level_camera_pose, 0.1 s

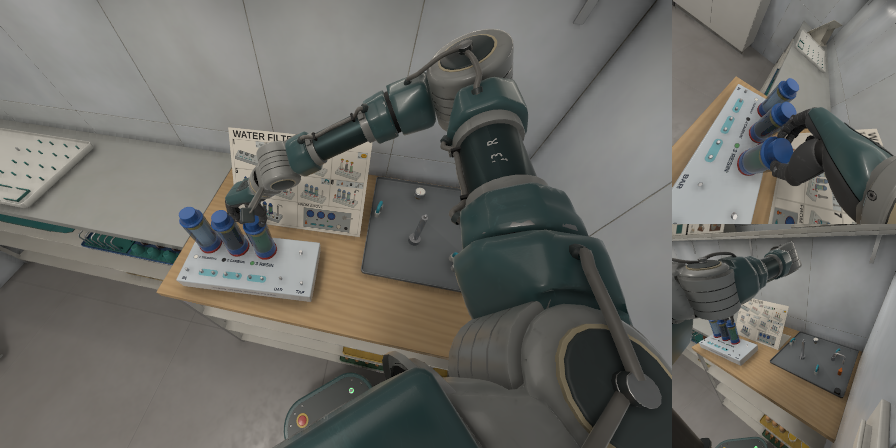R -208 534 373, 0 100 1, -95 0 30, 35, tips 15 22 124, 23 71 125, 6 72 124, -10 40 64, -21 39 58. Base. Head -27 56. Camera 743, 0 83 56, 100 0 0
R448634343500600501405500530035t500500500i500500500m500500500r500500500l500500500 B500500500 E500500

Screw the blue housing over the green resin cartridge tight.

R448634343500600500422500563019t501516497i500494499m500493498r500500497l500500499
